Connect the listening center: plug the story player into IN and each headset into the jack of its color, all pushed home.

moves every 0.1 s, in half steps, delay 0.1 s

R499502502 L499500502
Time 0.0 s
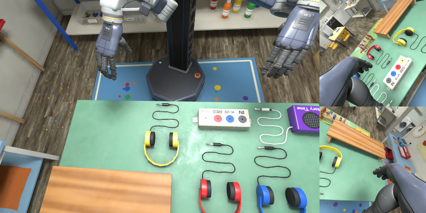C566 R455619347500600500455500411096t515488623i521606624m504606625r487607622l472604602e493622418 L575612337500600500545500589096t515512623i521394624m504394625r487393622l472396602e609620404

B498505500
B493516500
L503502504 B488528500
R510498503 B485535500
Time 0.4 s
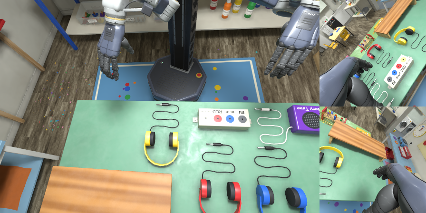C566 R459619346500600500455500411096t515488623i521606624m504606625r487607622l472604602e496622417 L578611337500600500545500589096t515512623i521394624m504394625r487393622l472396602e612620403

B486533500
B490523500
hold
hold
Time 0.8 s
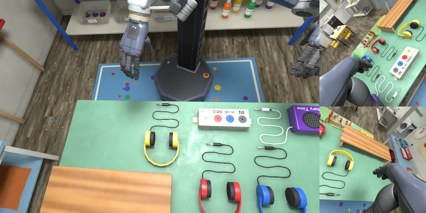C566 R475619345499600500455500411096t515488623i521606624m504606625r487607622l472604602e511622416 L594612336499600500545500589096t515512623i521394624m504394625r487393622l472396602e627620403

hold
hold
hold
hold
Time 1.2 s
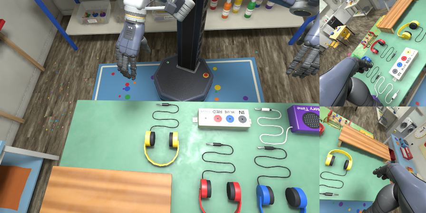C566 R473619346500600500455500411096t515488623i521606624m504606625r487607622l472604602e511622416 L592612336500600500545500589096t515512623i521394624m504394625r487393622l472396602e626620403

hold
hold
hold
hold
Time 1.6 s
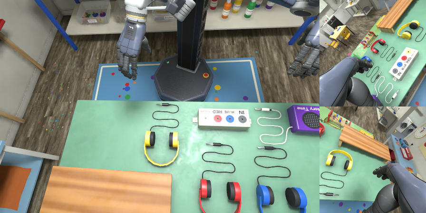C566 R473619346500600500455500411096t515488623i521606624m504606625r487607622l472604602e511622416 L592612336500600500545500589096t515512623i521394624m504394625r487393622l472396602e626620403

hold
Li499500500m500510500r500504501
Li497500500m500534493r500524499l501512505
Li495500500m501555471r501558481l504543504
Li495500500m502548457r502559455l507562480
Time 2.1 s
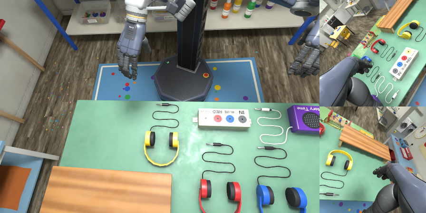C566 R473619346500600500455500411096t515488623i521606624m504606625r487607622l472604602e511622416 L592612336500600500545500589096t515512623i520394624m504408624r488402623l472398604e626620403

Lm502526462r503537450l505549456
Lr501510468l503521458
Lm500502493r501501490
Lm500500495r500500498l500499492
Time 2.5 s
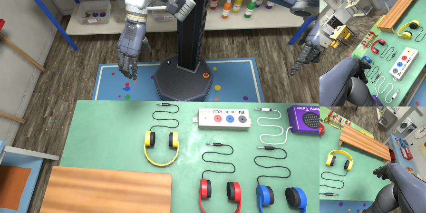C566 R473619346500600500455500411096t515488623i521606624m504606625r487607622l472604602e511622416 L592612336500600500545500589072t515512623i515395624m506456579r490460572l478462568e626620403

Lr500500498l500499497
R496500503 L499502502t500497501i500508502r500499496l500499498
R479496501500504500500 L502518501503494508500t500489502i500517500
R458490499500508500500 L504538497504488518500t500489501i500516497
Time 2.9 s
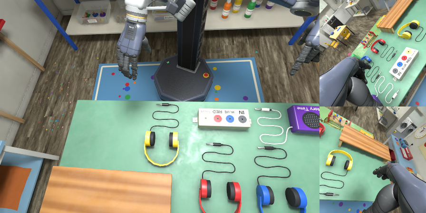C566 R473619346500600500455500411096t515488623i521606624m504606625r487607622l472604602e511622416 L592612336500600500545500589070t515512623i515396624m506456575r490460568l478461560e626620403

R437484497500510500500 L508560493505486521500t500488500i500512491r500500499
R421480496500512500500 L510578489506486519500t500491497i501512484
R410476497500514500500 L511592487505488516500t500490491i501511487e475568528
R402474495500516500500 L513600487505488516500t500488483i501509492
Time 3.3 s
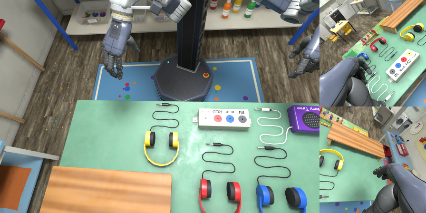C566 R460615344500600501448500415096t515488623i521606624m504606625r487607622l472604602e505618410 L594624334485599504536502593044t515497624i515418616m506456575r490460566l478461560e623632406

R400474494498518499500e449464463 L513602487504488515500t500491485i500502498e452582516
R400474494498518499500e447462467 L513604487504490515500t501490491i501503500e433588500
R397474495499516502500e440464468 L513606487504490515500t499500502i500504499m500500499r500500499l501500499e429580498
R397474495499516502500 L513606487504490513500t500499499i500502500r500500499e435564501
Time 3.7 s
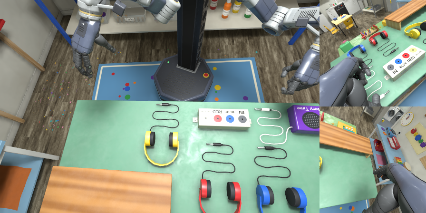C566 R438609343501600500437501422096t515488623i521606624m504606625r487607622l472604602e493611402 L596647331472596506528502596027t516483607i516426608m506456575r490460566l478461560e612649410

R402474495500516500500 L513602488504490513500t500499498i500501499e437554497
R403474496500516500500 L511598487504488515500t501494496i501504499m500500499r500500499l500500499e439544496
R414476497499516502500 L510588489504488515500t501498499i500499500m500500501r500500501l500501500e450532497
R427480499497514501500 L508574493504490513500t500498500i500501500m500500501r500500501e467520499
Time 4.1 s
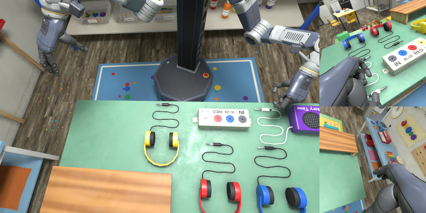C566 R416603341500600501428501430096t515488623i521606624m504606625r487607622l472604602e478602397 L599670327460592506519502598023t516480606i517430607m506456574r490460565l479461559e598662409

R442484500497510501500 L506560496504490511500i499497501l500500501
R456488498500506500500 L505544498502492510500
R475494501500504500500 L503524499502496505500
R492500503
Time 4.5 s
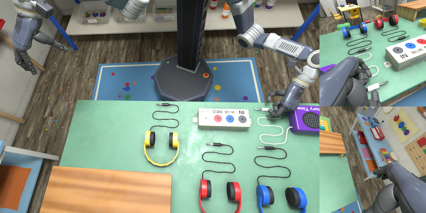C566 R402599340500600501423501436096t515488623i521606624m504606625r487607622l472604602e467597395 L600684326451587506512500599021t516478606i517428608m506456574r490460566l479461560e592666410

L501500503
hold
hold
hold
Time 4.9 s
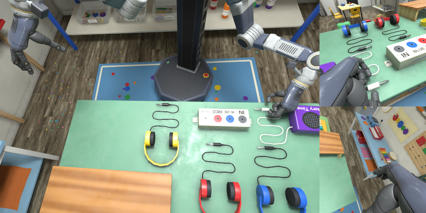C566 R401599340500600500422500437096t515488623i521606624m504606625r487607622l472604602e467596395 L600684326451587506512500599021t516478606i517428608m506456574r490460566l479461560e592666410

hold
R500502504 L498500504
hold
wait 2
L503516495499498502500t501495500i501505500
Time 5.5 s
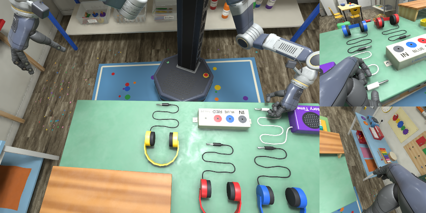C566 R402599340500600500422500437096t515488623i521606624m504606625r487607622l472604602e467597395 L600684326451587506512500599021t516478606i517428608m506456574r490460566l479461560e592666410

L507532490
L505534494i501505500
L501526498i500505500
L499524502500498500500t500499500i500505500
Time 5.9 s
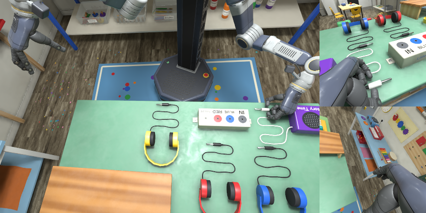C566 R401599340500600500422500437096t515488623i521606624m504606625r487607622l472604602e467597395 L601689324450587505511501599014t517474606i518433608m506456574r490460566l479461560e591666409

L501526503t500498500i500505500
Lt501497500i501505500
L504510502t500496500i501505500
Lt499496500i500505500
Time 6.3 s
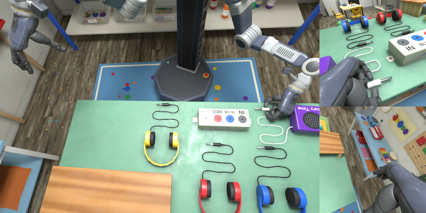C566 R401599341500600500422500437096t515488623i521606624m504606625r487607622l472604602e467597395 L601692324451587504510501599009t518471606i518438608m506456574r490460566l479461560e590667410

Lt499496500i500505500
Lt499499500i500505500
Lt499502500i501505500
Lt499499499i500502499
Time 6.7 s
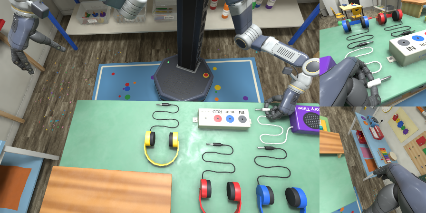C566 R401599340500600500422500437096t515488623i521606624m504606625r487607622l472604602e467597395 L601692324450587504510501599005t518469606i518442608m506456574r490460566l479461560e590666410

Lt500494498i501505497m500500498r500500498l500500498
Lt500490497i501507496m500500497r500500497
Lt500490496i501508495m500500497r500500497l501500497
L498506504i501509495m500500497r500500497
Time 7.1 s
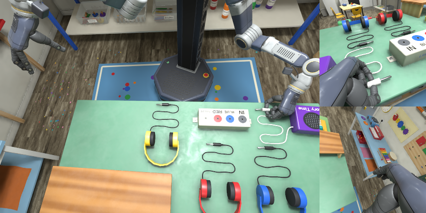C566 R401599340500600500422500437096t515488623i521606624m504606625r487607622l472604602e467597395 L601692324450587504510501599002t518467606i519443607m506456572r490460564l479461558e590666410

L498496504501500498500t500491496m500500497r500500497l501499497
L496480503498502490500i502509496m500500497r500500497
L492462498495504479500t500493497m500500497r500500497l500500498
L489452495491504469500t500496498i501506497m500500497r500500497l500500498e488504496
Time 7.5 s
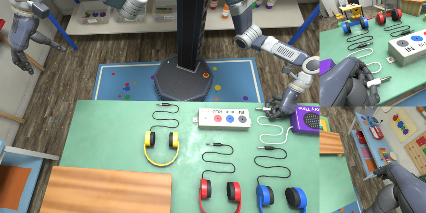C566 R402599340500600500422500437096t515488623i521606624m504606625r487607622l472604602e467597395 L601689324455589504511501599002t518466606i519443608m506456568r490460561l479460555e590667410

R498502504 L486452493490504466500t500497499i500505498m500500497l500500498e485506495
L482454491491504464500t500496498i500506497m500500497r500499498l500499498e493504496
L479458489489504463500
L474460489489506463500i501506497m500499498l500499499
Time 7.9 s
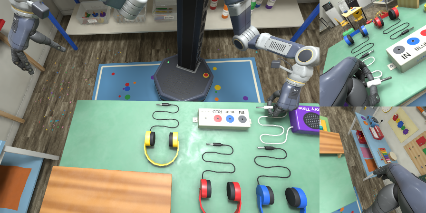C566 R401599340500600500422500437096t515488623i521606624m504606625r487607622l472604602e467597395 L598679321481598498515505599002t517466606i518443608m506456564r490459558l479459552e588668409

L472464488491506464500m500499499r499499499
L471468487491504464500
L469472487488504465500
L467474486488506465500
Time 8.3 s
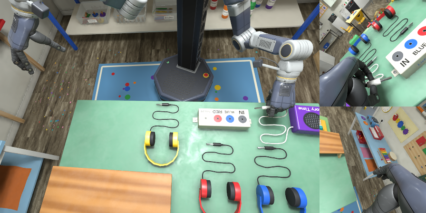C566 R401599340500600500422500437096t515488623i521606624m504606625r487607622l472604602e467597395 L593671318509599491521507598002t517466606i518443608m506455563r490459557l478459552e587668408

L466478487489506463500
L463482488489504463500
L463484488489504463500
L463486488489504463500
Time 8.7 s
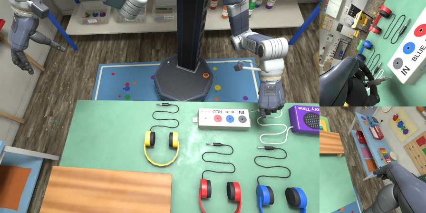C566 R401599340500600500422500437096t515488623i521606624m504606625r487607622l472604602e467597395 L586666314535592482527508596002t517466606i518443608m506455563r490459557l478459552e584669407

L465492489489504463500e492502498
L467496490491504464500
L468498493489506463500
L469502495489506463500
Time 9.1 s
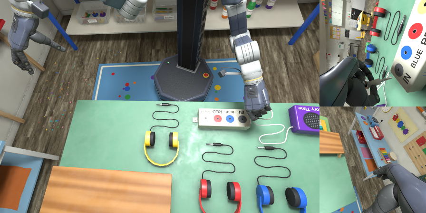C566 R401599340500600500422500437096t515488623i521606624m504606625r487607622l472604602e467597395 L580663311559577474532507594002t517466606i518443608m506455563r490459557l478459552e582670406

L470506496489504463500
L474510498491504464500
L478514500492504467500
L483514503492504471500
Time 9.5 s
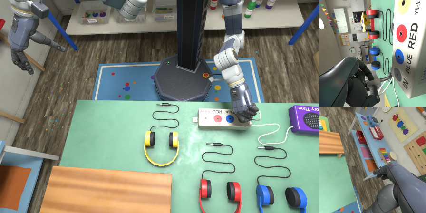C566 R401599340500600500422500437096t515488623i521606624m504606625r487607622l472604602e467597395 L574664310576556467537504593002t517466606i518443608m506455563r490459557l478459552e576672410

L490508502493502483500
hold
L501502503
hold
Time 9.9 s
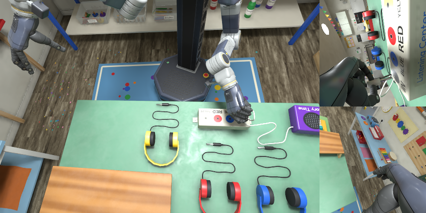C566 R401599340500600500422500437096t515488623i521606624m504606625r487607622l472604602e467597395 L572665310581546464539504592002t517466606i518443608m506455563r490459557l478459552e573674414

hold
L502504501
L504510502497500501500
L504512502
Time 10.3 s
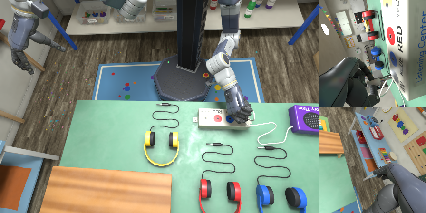C566 R401599340500600500422500437096t515488623i521606624m504606625r487607622l472604602e467597395 L572665310581546464539504592002t517466606i518443608m506455563r490459557l478459552e572674414

L501510503
L499510502
L501512503
L501514503
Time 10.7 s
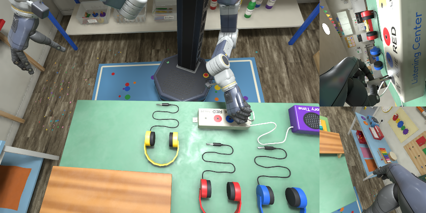C566 R401599340500600500422500437096t515488623i521606624m504606625r487607622l472604602e467597395 L572668310581546464539505592002t517466606i518443608m506455563r490459557l478459552e570674417

L499514502
hold
hold
L501502503
hold
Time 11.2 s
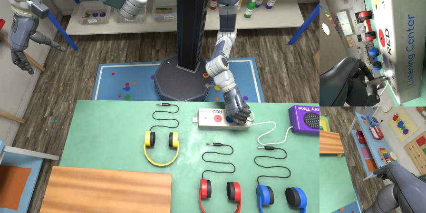C566 R401599340500600500422500437096t515488623i521606624m504606625r487607622l472604602e467597395 L572670310581546464539505592002t517466606i518443608m506455563r490459557l478459552e569675418

Lt501495498i502507497m500500501r500499500
L502506501t501491495i502511494
L502510501t501488494i502513492
L501516503t502486493i503515491
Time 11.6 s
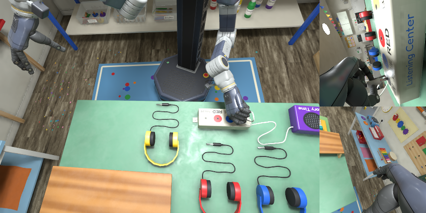C566 R401599340500600500422500437096t515488623i521606624m504606625r487607622l472604602e467597395 L572670310581546463539505592002t517466606i519443608m506455564r490458557l478459552e569675419

L499522502t502484492i502517490m500500499r500499499
L501530503t503482490i501519487
L502534501t504480488i504521485l500499499
L502536501t505478486i505523483
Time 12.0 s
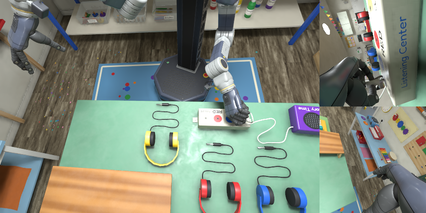C566 R401599341500600500422500437096t515488623i521606624m504606625r487607622l472604602e467597395 L572673310581546463539506592001t515465605i519443608m506455563r490457556l478459552e566675421

L502542501t506476485i506524482
L502542501t507476485
L502526501
L501512503
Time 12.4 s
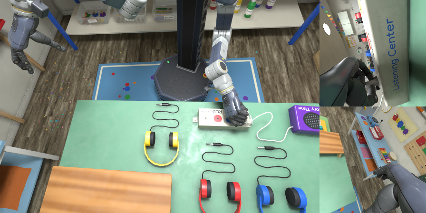C566 R401599341500600500422500437096t515488623i521606624m504606625r487607622l472604602e467597395 L572676310581546463539506592001t514465605i518443608m506455563r490457556l478458551e564676423

L499504502e512498495
L499504502e511498496
Le504500500
hold
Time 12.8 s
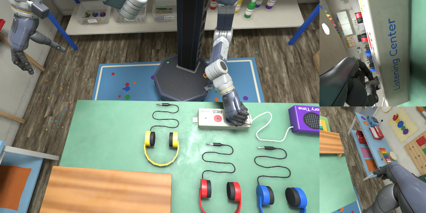C566 R401599340500600500422500437096t515488623i521606624m504606625r487607622l472604602e467597395 L572676310581546463539505592001t515465605i518443608m506455563r490457556l478458551e565675422

hold
L499502502
L501498503t505481489i505520487m500500499r500500499
L501494503t504485492i504517490r500499499
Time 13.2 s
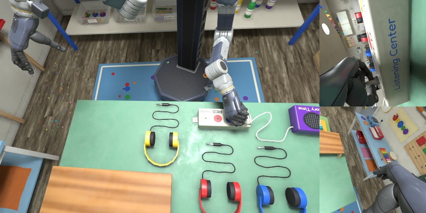C566 R401599340500600500422500437096t515488623i521606624m504606625r487607622l472604602e467597395 L572675310581546464539505592001t516465606i518443608m506455563r490457556l478458551e566675422

L499492502t503489494i503513493
Lt502491496i502511495
L501494503t502491496
Lt501492496i502510495
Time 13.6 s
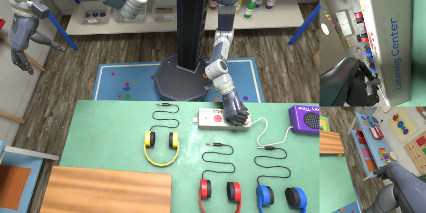C566 R401599340500600500422500437096t515488623i521606624m504606625r487607622l472604602e467597395 L572675310581547464539505592002t517466606i518443609m506455562r490456555l478458551e566675421

Lt501493497i502509495
Li502508495
Lt500495498i501506497
Lt500498499i500502499
Lt499500500i499499500
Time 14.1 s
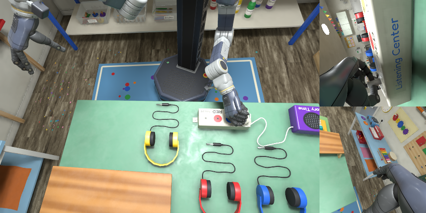C566 R401599340500600500422500437096t515488623i521606624m504606625r487607622l472604602e467597395 L572675310581546464539505592003t518467607i519443609m506455562r490456555l478458551e566675421

Lt499502500i499498500
Lt499503499i499497499
Lt500505499i500496499
Lt500510500i499487498m500501505r500502504l500502503
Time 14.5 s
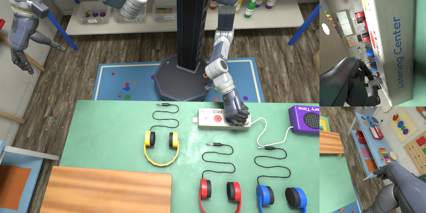C566 R401599340500600500422500437096t515488623i521606624m504606625r487607622l472604602e467597395 L573674310581546463539505592007t517469607i518440609m506455562r490456555l478458551e566675421

Lt499510500i499487499m500502507r500501503l501503505
L499502502t499506500i499491499m500502508r500501505l501503505
Li499498500m500500506r500501503l501501504
L496502503m500499505r500503504l500500504
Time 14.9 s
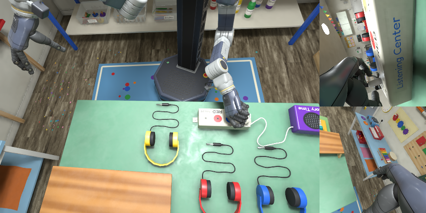C566 R401599340500600500422500437096t515488623i521606624m504606625r487607622l472604602e467597395 L572674310581546464539505592022t517479607i517427608m506457570r490458560l479461556e566675421

L484498510t500499500r500502504
L469492518499500502500r500501504
L463486520503498513500r500500502
L467480517506496523500r500500502
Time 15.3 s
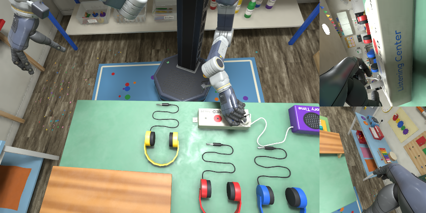C566 R401599340500600500422500437096t515488623i521606624m504606625r487607622l472604602e467597395 L568673312580548464538505592022t516479607i517428608m506456574r490460565l478461559e566675421

L473476513507496530500
L481474511509496536500
L487468507511494537500
L491464504511494537500
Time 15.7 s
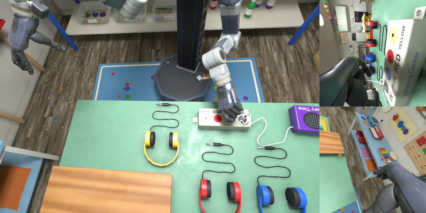C566 R401599340500600500422500437096t515488623i521606624m504606625r487607622l472604602e467597395 L562668315567568470534508594021t516478606i517428608m506456574r490460566l478461559e572673412

L499464502509496536500
L505464498509496536500
L513472491509494536500
L522480482509494536500e528476462
